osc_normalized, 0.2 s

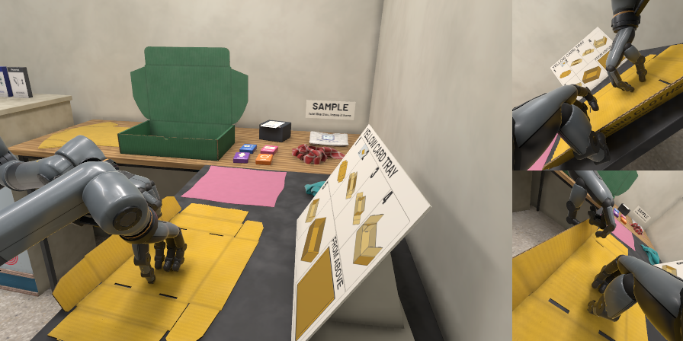R 567 -49 19, -1 0 -100, 35 93 0, 23, tips 16 26 124, 25 66 125, 6 66 125, -14 67 121. L 519 92 46, 33 -11 -94, -90 28 -35, 26, tips 17 -17 107, 27 -76 109, 6 -44 75, -13 -40 67. Base. Camera 721 -630 444, 7 93 -35, 100 -7 1

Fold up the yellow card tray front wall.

[0.000, 0.000, 0.000, 0.000, 0.000, 0.000, 0.52, 0.000, 0.000, 0.000, 0.000, 0.000, 0.000, 0.000, 0.000, 0.000, 0.000, 0.000, 0.000, 0.076, -0.015, 0.025, 0.003, 0.024, -0.011, 0.45, 0.000, 0.000, 0.000, 0.000, 0.000, 0.000, 0.000, 0.000, 0.000, 0.000, 0.000, 0.000, 0.000, 0.000, 0.000]
